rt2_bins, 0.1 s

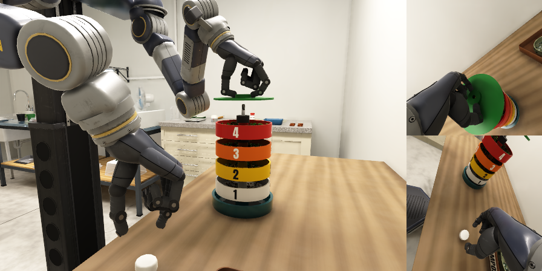R 401 -297 91, -9 -15 -99, 49 85 -17, 27, tips 15 18 124, 16 76 126, 6 44 74, -10 41 66, -21 40 59. L 471 2 257, 0 0 -100, -100 0 0, 19, tips 17 -23 107, 17 -69 108, 6 -45 63, -10 -43 56, -22 -42 51. Base. Camera 605 -563 268, -38 91 -16, 92 38 -1

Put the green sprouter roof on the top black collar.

0 128 128 128 128 128 128 183 128 128 128 128 128 128 128 128 128 128 128 128 128 128 128 128 128 127 127 128 128 245 128 128 128 128 128 128 128 128 128 128 128 128 128 128 128 128 128 128
